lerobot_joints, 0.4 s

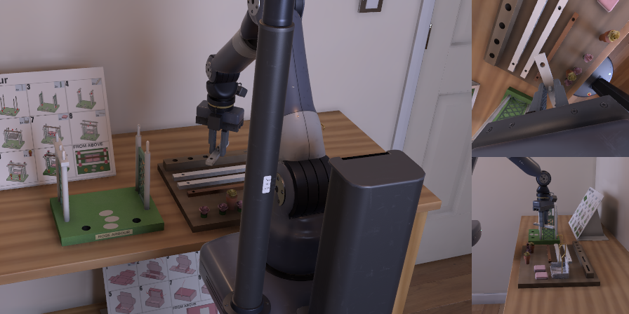R joints -2 39 91 0 50 42, 503 12 163, 0 -1 -100, -64 -77 0, 17. Torso joints 567. Base. Camera -956 584 1021, 80 -34 -49, -35 -93 8
{"j1.pos": -1.6, "j2.pos": 38.6, "j3.pos": 91.5, "j4.pos": -0.5, "j5.pos": 49.7, "j6.pos": 42.0, "grip.pos": 16, "t1.pos": 567.4, "forward.pos": 0.0, "left.pos": 0.0, "turn_left.pos": 0.0}

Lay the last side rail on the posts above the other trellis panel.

{"j1.pos": -8.5, "j2.pos": 36.9, "j3.pos": 86.3, "j4.pos": 0.0, "j5.pos": 56.8, "j6.pos": 31.4, "grip.pos": 12, "t1.pos": 567.4, "forward.pos": 0.2, "left.pos": -0.1, "turn_left.pos": 0.0}
